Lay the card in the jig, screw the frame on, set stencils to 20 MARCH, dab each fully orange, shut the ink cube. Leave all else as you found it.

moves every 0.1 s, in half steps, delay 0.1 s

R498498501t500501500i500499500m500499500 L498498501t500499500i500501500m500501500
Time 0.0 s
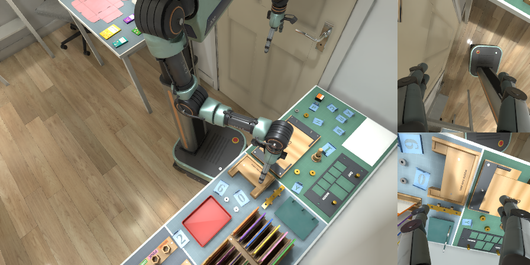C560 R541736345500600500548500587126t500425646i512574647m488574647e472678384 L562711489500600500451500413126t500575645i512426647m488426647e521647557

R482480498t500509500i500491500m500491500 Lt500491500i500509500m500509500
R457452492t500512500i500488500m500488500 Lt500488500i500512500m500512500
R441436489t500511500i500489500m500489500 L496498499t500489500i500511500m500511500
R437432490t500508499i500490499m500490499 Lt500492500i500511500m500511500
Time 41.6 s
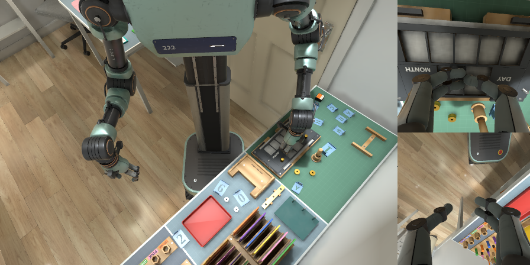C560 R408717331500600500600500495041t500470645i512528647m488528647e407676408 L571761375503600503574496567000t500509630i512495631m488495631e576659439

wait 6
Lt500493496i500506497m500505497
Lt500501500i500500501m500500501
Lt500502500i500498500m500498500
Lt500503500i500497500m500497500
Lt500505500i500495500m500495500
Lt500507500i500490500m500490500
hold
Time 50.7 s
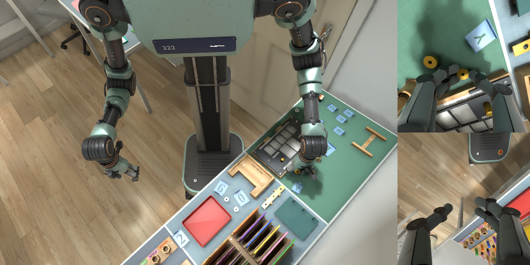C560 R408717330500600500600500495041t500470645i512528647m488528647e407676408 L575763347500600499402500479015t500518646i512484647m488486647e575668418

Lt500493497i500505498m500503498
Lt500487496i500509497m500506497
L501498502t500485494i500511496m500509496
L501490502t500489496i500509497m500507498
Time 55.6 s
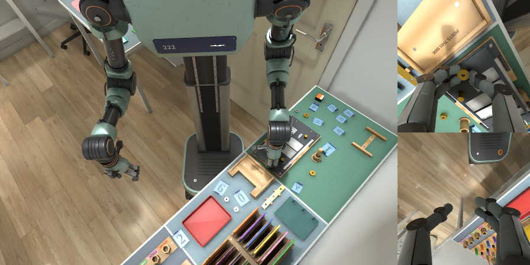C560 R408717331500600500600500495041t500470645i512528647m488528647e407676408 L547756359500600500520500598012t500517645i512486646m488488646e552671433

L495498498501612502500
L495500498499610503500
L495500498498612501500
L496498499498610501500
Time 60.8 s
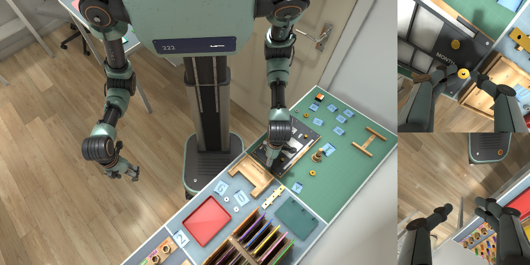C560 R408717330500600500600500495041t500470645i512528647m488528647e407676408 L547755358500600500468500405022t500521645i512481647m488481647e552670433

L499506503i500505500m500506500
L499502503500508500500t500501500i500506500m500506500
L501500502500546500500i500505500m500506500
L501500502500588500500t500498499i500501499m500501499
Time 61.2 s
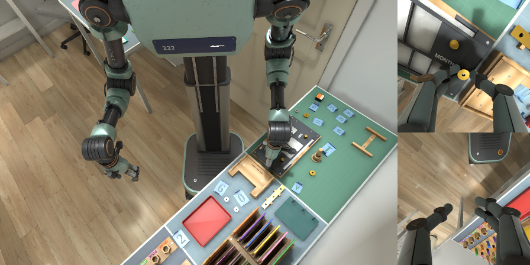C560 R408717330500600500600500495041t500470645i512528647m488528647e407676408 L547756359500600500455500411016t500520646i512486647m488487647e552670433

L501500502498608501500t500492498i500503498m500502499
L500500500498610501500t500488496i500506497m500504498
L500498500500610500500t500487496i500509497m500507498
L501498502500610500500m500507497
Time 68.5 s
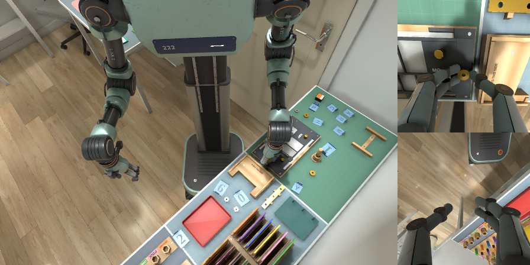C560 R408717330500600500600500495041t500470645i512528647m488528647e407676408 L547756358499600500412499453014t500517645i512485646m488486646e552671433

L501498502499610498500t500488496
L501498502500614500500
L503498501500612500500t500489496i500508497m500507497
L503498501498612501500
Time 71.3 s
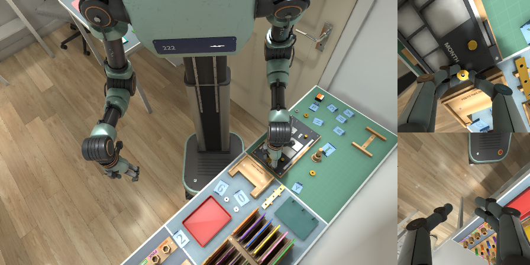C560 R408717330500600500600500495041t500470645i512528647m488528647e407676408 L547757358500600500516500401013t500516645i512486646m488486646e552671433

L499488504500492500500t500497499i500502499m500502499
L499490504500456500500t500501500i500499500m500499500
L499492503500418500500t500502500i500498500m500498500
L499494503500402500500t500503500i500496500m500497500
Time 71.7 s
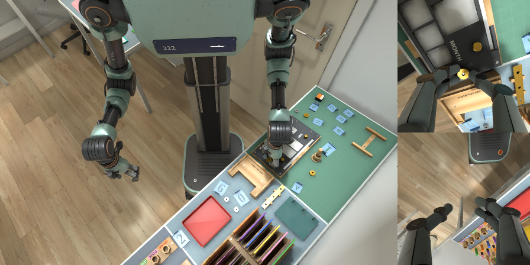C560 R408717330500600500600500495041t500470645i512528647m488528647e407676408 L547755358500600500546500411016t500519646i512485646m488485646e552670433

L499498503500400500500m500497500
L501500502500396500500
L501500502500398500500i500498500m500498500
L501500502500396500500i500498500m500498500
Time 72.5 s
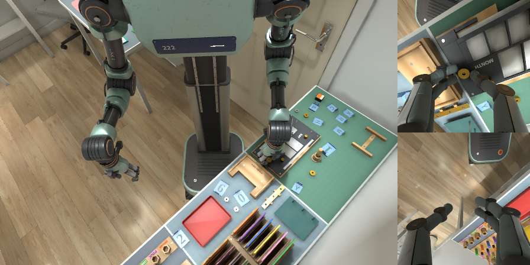C560 R408717330500600500600500495041t500470645i512528647m488528647e407676408 L547755358500600500591500542023t500521646i512480646m488481646e552670433

L501500502501398502500
L501498502501396502500
L501498502500398500500
L501498502500400500500
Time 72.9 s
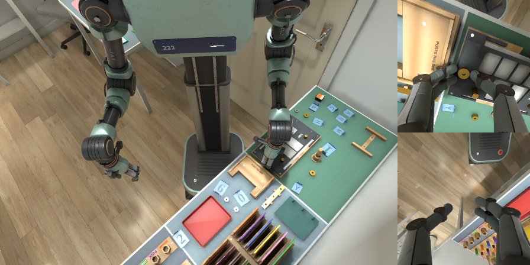C560 R408717330500600500600500495041t500470645i512528647m488528647e407676408 L547755359500600500536500593023t500521646i512480646m488480646e553670434

L500500500500400500500
L500500500500396500500
L499498503500394500500
L501498502500398500500
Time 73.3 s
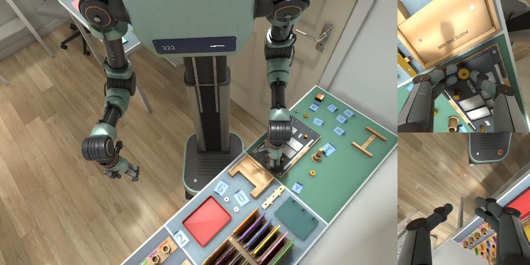C560 R408717330500600500600500495041t500470645i512528647m488528647e407676408 L547755358500600500461500592023t500521646i512480646m488480646e552670433

L501498502500400500500
L501498502500400500500
L501498502500396500500
L501500502500398500500
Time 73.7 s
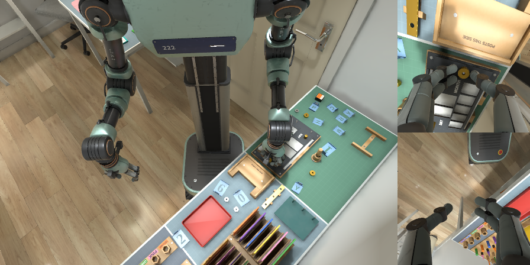C560 R408717330500600500600500495041t500470645i512528647m488528647e407676408 L547755359500600500408500540023t500521646i512480646m488480646e552670433

L500500500500404500500
L498498501500440500500
L499498503500478500500
hold
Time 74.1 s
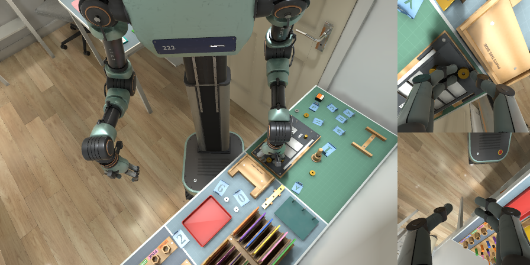C560 R408717330500600500600500495041t500470645i512528647m488528647e407676408 L547755359500600500400500495023t500521646i512480646m488480646e552670433

hold
L501504502t500495499i500504500m500503500
L501508502498500501500t500494499m500504500
L500508500i500504500m500504500
L502504499500508500500t500501500i500505500m500504500
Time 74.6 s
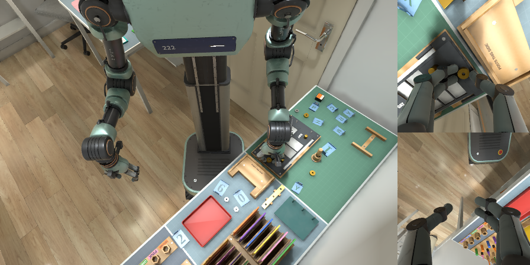C560 R408717330500600500600500495041t500470645i512528647m488528647e407676408 L547756359500600499400500495017t500518645i512483646m488483646e552670433

L503500501500542500500t500501500m500504500
L503500501500580500500i500499500m500501500
L501500502500598500500t500489496i500505498m500504498
L501500502500598500500t500480492i500512495m500510496
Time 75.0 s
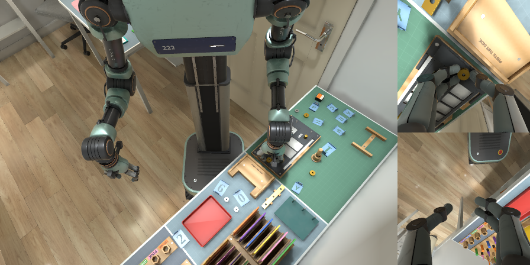C560 R408717330500600500600500495041t500470645i512528647m488528647e407676408 L547757358500600500406500535017t500519646i512485647m488485646e552670433

L501498502499574498500t500474488i500518492m500516493
L503498501499550498500t500477488
L503498501500538500500t500477489m500517493
L502498499500534500500
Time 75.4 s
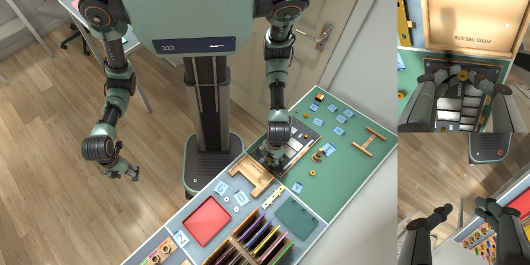C560 R408717331500600500600500495041t500470645i512528647m488528647e407676408 L546757359500600500434500575011t500515645i512487646m488486646e552671433

L502498499500534500500
L502498499498538501500
L502498499498562501500
L502498499500588500500
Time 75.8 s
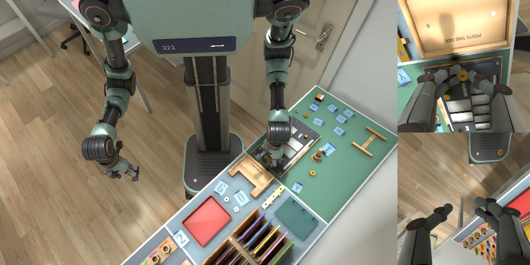C560 R408717331500600500600500495041t500470645i512528647m488528647e407676408 L546757359500600500459500591011t500515645i512487646m488486646e552670433

L502498499499600498500
L502498499498604501500
L501498497498604501500
L500500500500468500500
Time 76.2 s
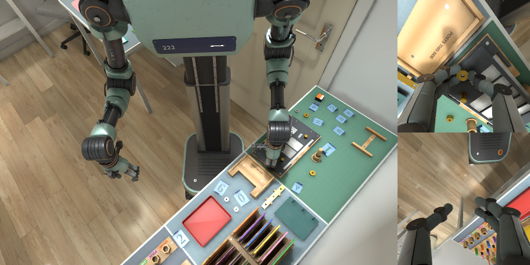C560 R408717331500600500600500495041t500470645i512528647m488528647e407676408 L547757359499600500531500595011t500515645i512487646m488486646e552670433

hold
hold
hold
hold
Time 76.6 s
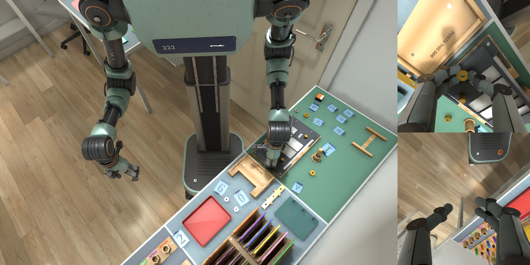C560 R408717331500600500600500495041t500470645i512528647m488528647e407676408 L547757359500600500507500600011t500515645i512487646m488486646e552670433

L500492500t500486494i500510496m500511496
L499486498500496500500t500498499i500502499m500502499
L499488498500478500500t500501500i500499500m500499500
L499490498499460498500t500502500i500498500m500498500
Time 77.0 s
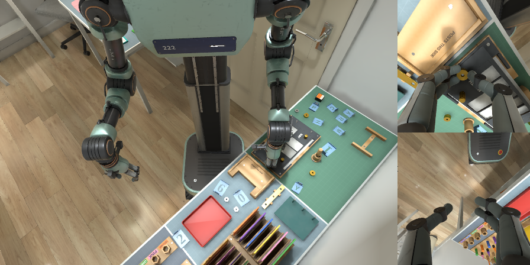C560 R408717330500600500600500495041t500470645i512528647m488528647e407676408 L547756359500600500504500600014t500517645i512486646m488485646e552670433

L500494500499468498500t500502499i500496500m500496500
Lm500497500
hold
Lt500501500i500498500m500499500
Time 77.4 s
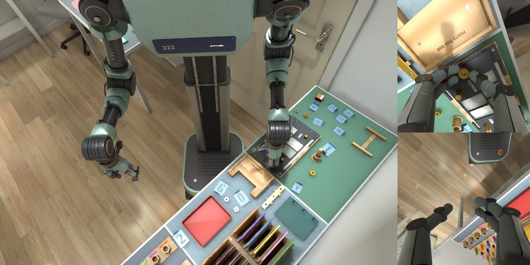C560 R408717331500600500600500495041t500470645i512528647m488528647e407676408 L547755358501600500487500599019t500519645i512483646m488482646e552670433

Li500498500m500498500
Lt500501501i500498501
L501500504t500502501i500498501
hold
hold
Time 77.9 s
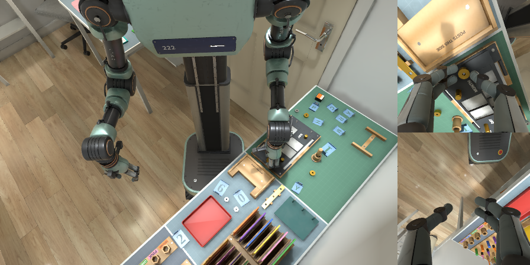C560 R408717330500600500600500495041t500470645i512528647m488528647e407676408 L547755359501600500487500599023t500521645i512480647m488480646e552670433

hold
L499504503499500503500t500495500i500505500m500504500
L499508503
L501506502t500495500i500505500m500504500
L500502500500508500500t500499500i500505500m500504500
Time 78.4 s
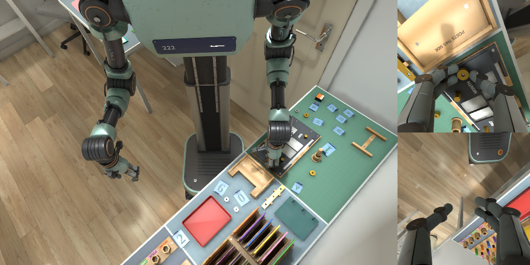C560 R408717330500600500600500495041t500470645i512528647m488528647e407676408 L547757359500600500487500599017t500518646i512484647m488483646e552670433

L500500500500544500500i500506500m500504500
L501500502500584500500t500495498i500504498m500502499
L501500502500602500500t500485494i500509496m500508497
L501500502499606498500t500477489i500515493m500514494
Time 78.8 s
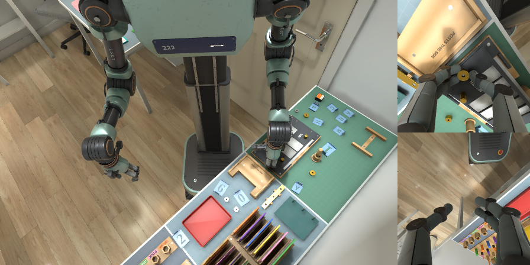C560 R408717330500600500600500495041t500470645i512528647m488528647e407676408 L547757359499600500528500596014t500517645i512487647m488485646e552670433

L500500500497608499500t500476488i500516493m500517493
L499498498498604501500i500516493
L499498498500584500500t500477489m500517493
L497498499500564500500
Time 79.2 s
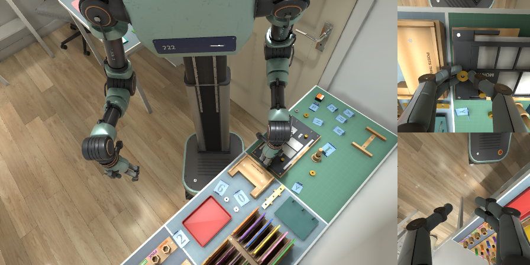C560 R408717331500600500600500495041t500470645i512528647m488528647e407676408 L547757359500600500587500550011t500515645i512489646m488485646e552670433

L497498499500554500500
L497498499500552500500
L497498499500552500500
L496498499498552501500
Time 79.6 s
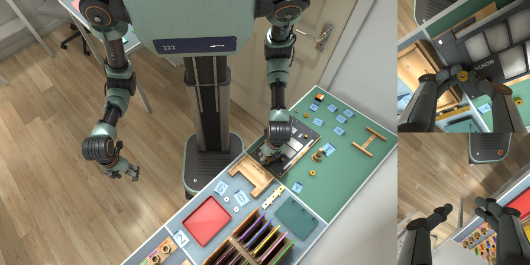C560 R408717331500600500600500495041t500470645i512528647m488528647e407676408 L547757359500600500599500512011t500515645i512489646m488485646e552670433

L496498499498552501500
L496498499500552500500
L496498499501550502500
L496498499501552502500
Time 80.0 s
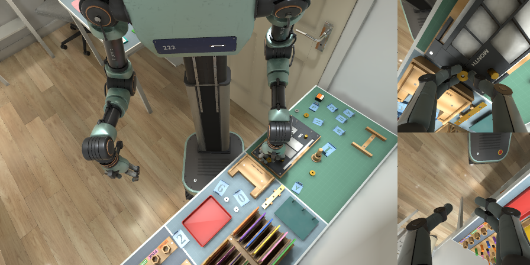C560 R408717331500600500600500495041t500470645i512528647m488528647e407676408 L547757359500600500597500474011t500515645i512489646m488486646e552670433

L496498501500554500500
L494498502500552500500
L494498502500552500500
L498498505500552500500
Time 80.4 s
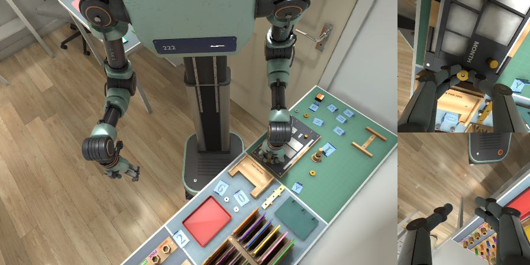C560 R408717330500600500600500495041t500470645i512528647m488528647e407676408 L547757358500600500580500440011t500516645i512487646m488488645e552671433

L498498505500554500500i500519492m500513494
L498500507500554500500
L500500506500552500500
L501500508500552500500i500521490m500510495
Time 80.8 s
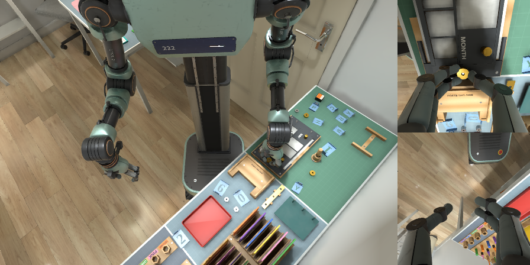C560 R408717330500600500600500495041t500470645i512528647m488528647e407676408 L546757358500600499551500414010t500516645i512485647m488490645e552671433

L503500508500552500500
L503500508500550500500m500508496
L503500508500530500500
Li500524490m500505497
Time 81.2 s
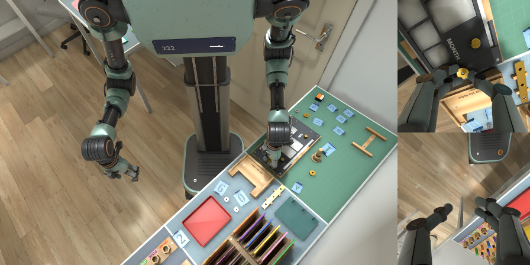C560 R408717330500600500600500495041t500470645i512528647m488528647e407676408 L546757358500600499518499402009t500515645i512484647m488493644e552671433

L507500508502502499500
Lm500503499
hold
L501498502500500500500
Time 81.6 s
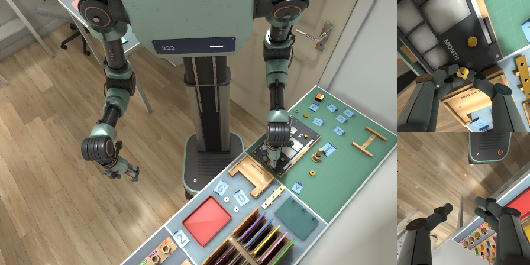C560 R408717330500600500600500495041t500470645i512528647m488528647e407676408 L546757358500600500516500401009t500515645i512484647m488493643e552671433

hold
L503500503
Li500526488
L501498502
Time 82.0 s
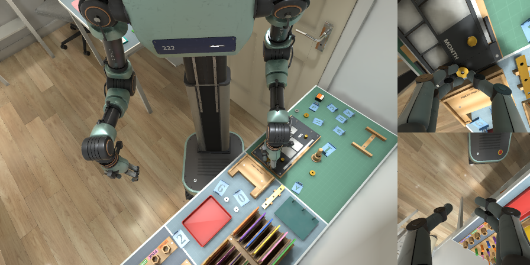C560 R408717331500600500600500495041t500470645i512528647m488528647e407676408 L546757358499600500516500401009t500514645i512483647m488493644e551671432

hold
hold
hold
hold
hold
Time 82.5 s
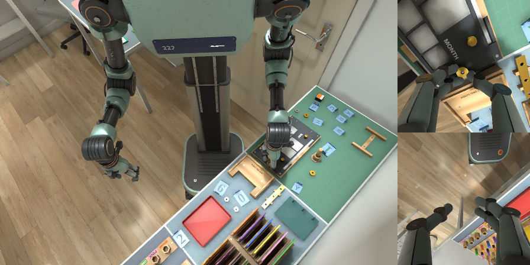C560 R408717330500600500600500495041t500470645i512528647m488528647e407676408 L546756358500600500516500401011t500516645i512481647m488492644e551671432

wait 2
Lm500502499
Lt500488494i500515494m500501499
Lt500499500i500502500m500501500
Lt500501500i500499500m500499500
Lt500503500i500498500m500497500
L501500502t500503500i500497500m500496500
Lt500506500i500494500m500490501
Lt500506500i500494499m500487502
Lm500487502
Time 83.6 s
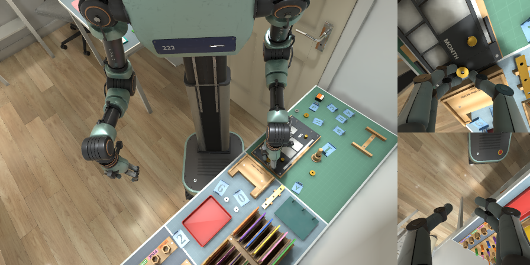C560 R408717330500600500600500495041t500470645i512528647m488528647e407676408 L546756358500600500516500401020t500520645i512478647m488486645e551671432

Li500498499m500493501
Li500501500m500498501
L501492504i500502500
L505478507
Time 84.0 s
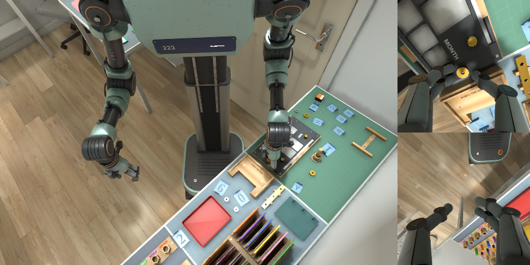C560 R408717330500600500600500495041t500470645i512528647m488528647e407676408 L546756358500600500516500401029t500523645i512475646m488477646e551671433

L513466495500490500500i500502500
L530460470500468500500
L544470444500446500500
L555490426500430500500
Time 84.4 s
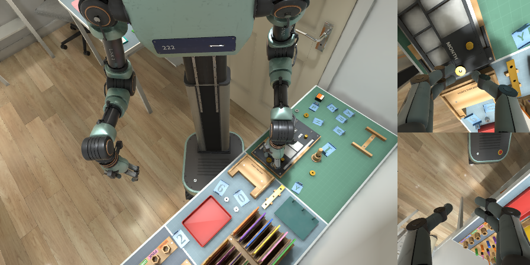C560 R408717331500600500600500495041t500470645i512528647m488528647e407676408 L550749354500600500532500405028t500523645i512477646m488478647e559671429

L557504421500426500500
L555506426500430500500
L547504439500438500500
L537502453500452500500
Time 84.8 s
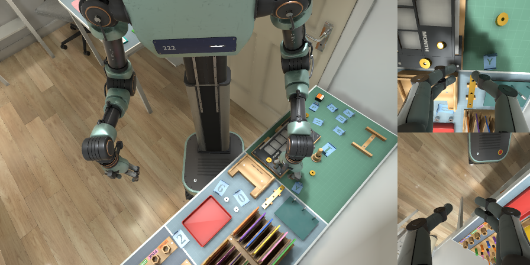C560 R408717330500600500600500495041t500470645i512528647m488528647e407676408 L562750338500600500575500434028t500523645i512478646m488478647e568672413

L524500471500468500500
L511498488
L501498497
hold
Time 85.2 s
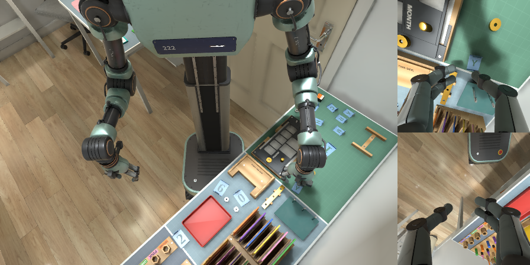C560 R408717330500600500600500495041t500470645i512528647m488528647e407676408 L566751332500600500586501450028t500523645i512478646m488478647e570672409

hold
B498500504
B492498517
B483495535
B477493548
